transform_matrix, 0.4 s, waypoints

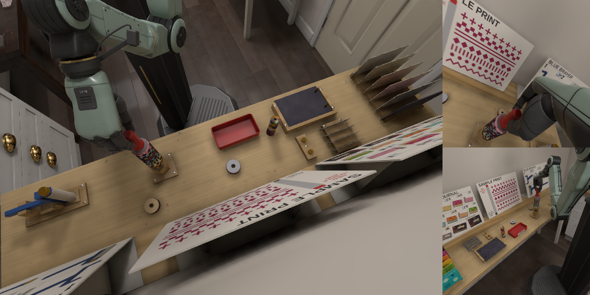R 81 -501 276, 0 0 -100, 31 -95 0, 11, tips 19 34 149, 21 75 151, 8 53 85, -13 49 76. Base. Camera 359 -653 740, -12 34 -93, 97 22 -4
matrix: 0.950 0.311 0.002 0.081 0.311 -0.950 -0.004 -0.501 0.001 0.005 -1.000 0.276; gripper: 0.011; thumb: 0.019 0.034 0.149; index: 0.021 0.075 0.151; middle: 0.008 0.053 0.085; ring: -0.013 0.049 0.076
base: 0.000 0.000 0.000

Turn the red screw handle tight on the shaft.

matrix: 0.951 0.310 0.001 0.082 0.310 -0.951 -0.003 -0.501 0.000 0.003 -1.000 0.276; gripper: 0.016; thumb: 0.008 0.032 0.149; index: 0.031 0.077 0.151; middle: 0.008 0.053 0.084; ring: -0.013 0.049 0.075
